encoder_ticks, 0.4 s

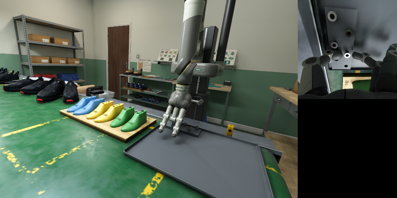R joints -19 43 -1 134 -1 0 13, 410 109 25, 5 0 -100, 99 10 5, 26, tips 0 -26 158, 30 122 159, 0 24 160, -30 123 158. Torso joints 853. Base. Camera 1006 359 317, -78 -57 -26, -60 80 7
1836,2542,2038,3571,2038,2048,2200,26,0,-26,158,30,122,159,0,24,160,-30,123,158,853,0,0,2048

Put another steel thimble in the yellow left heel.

1835,2544,2038,3571,2039,2043,2201,17,0,-21,158,30,125,156,0,19,160,-30,124,157,853,0,0,2048
